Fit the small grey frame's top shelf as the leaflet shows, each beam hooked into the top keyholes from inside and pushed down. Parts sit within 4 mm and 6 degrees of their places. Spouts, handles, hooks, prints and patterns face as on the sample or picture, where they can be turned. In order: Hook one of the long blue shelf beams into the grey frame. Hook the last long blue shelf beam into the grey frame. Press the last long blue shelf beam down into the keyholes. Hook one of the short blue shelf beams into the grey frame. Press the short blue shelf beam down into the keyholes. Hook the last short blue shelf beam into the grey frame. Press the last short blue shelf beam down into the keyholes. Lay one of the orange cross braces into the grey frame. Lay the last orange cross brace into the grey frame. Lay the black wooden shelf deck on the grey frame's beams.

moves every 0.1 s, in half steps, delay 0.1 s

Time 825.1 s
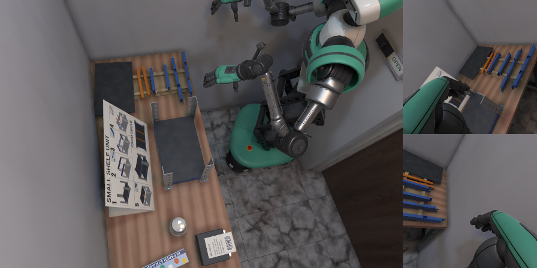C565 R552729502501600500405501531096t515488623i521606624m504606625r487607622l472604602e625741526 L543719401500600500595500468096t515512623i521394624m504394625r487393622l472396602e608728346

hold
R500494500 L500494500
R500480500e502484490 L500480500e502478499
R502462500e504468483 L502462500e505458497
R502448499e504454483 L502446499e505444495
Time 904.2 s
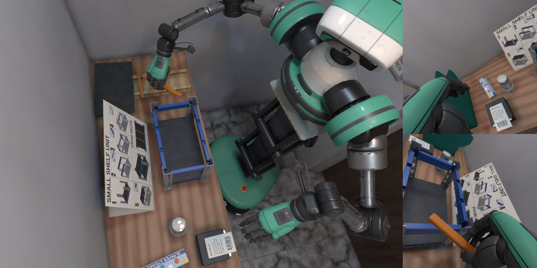C565 R486746412502600498469499405011t515535624i521561625m504559625r488557622l472558610e555700491 L564700274500600500593500536096t515512623i521394624m504394625r487393622l472396602e652706273

R531500436500464500500
R531500434498464500500
R531500434498462500500
R531500436500462500500
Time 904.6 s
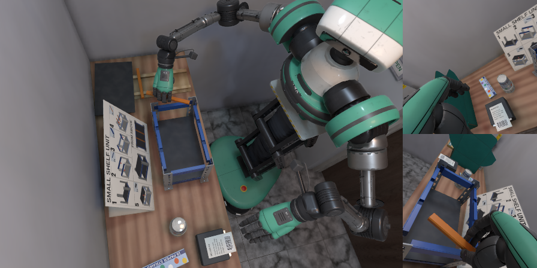C565 R493746398502600498496498400011t515535624i521561625m504559625r488557622l472558610e550705482 L564700274500600500593500536096t515512623i521394624m504394625r487393622l472396602e652706273

R529500435500464500500
R530502433500464500500
R529504435500464500500
R527520445500468500500
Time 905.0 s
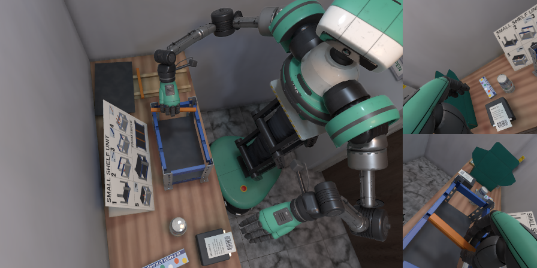C565 R499747384503600499523498403011t515535624i521561625m504559625r488557622l472558610e545708470 L564700274500600500593500536096t515512623i521394624m504394625r487393622l472396602e652706273

R522538456498474500500
R513546474498486500500
R506542491
R502524500
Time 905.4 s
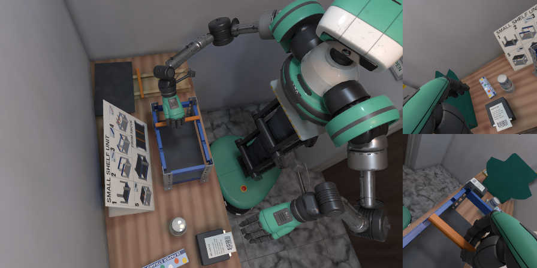C565 R503754376503600499538498408011t515535624i521561625m504559625r488557622l472558610e543711461 L564700273500600500593500536096t515512623i521394624m504394625r487393622l472396602e652706273

R500506502500500500500
hold
hold
R502506499500502500500
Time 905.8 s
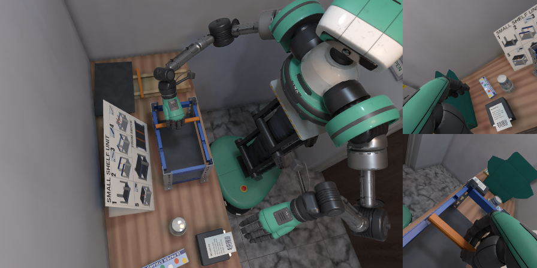C565 R503756376503600499538497408011t515535624i521561625m504559625r488557622l472558610e543712461 L564700274500600500593500536096t515512623i521394624m504394625r487393622l472396602e652706273

R506512500502504500500
R506514500e502498507
R502510500
R500510500
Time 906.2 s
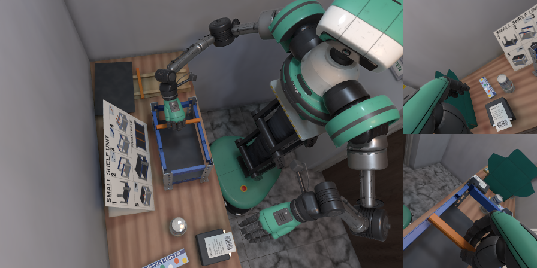C565 R504759376503600500537498407011t515535624i521561625m504559625r488557622l472558610e544713461 L564700274500600500593500536096t515512623i521394624m504394625r487393622l472396602e652706273

R500512500
R500514500
R500514500
hold
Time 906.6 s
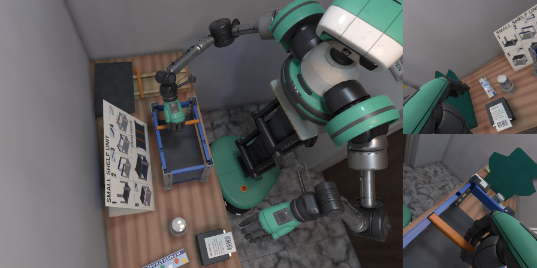C565 R504762376503600499537498407011t515535624i521561625m504559625r488557622l472558610e544713461 L564700274500600500593500536096t515512623i521394624m504394625r487393622l472396602e652706273

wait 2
Rt499508498i500495499m500497499r500499500
Rt500499500i500499500m500499500r500499500
R500500502i500501500m500501500r500501500l500501500
R500496502t500499500i500502500m500502500r500502500l500502500
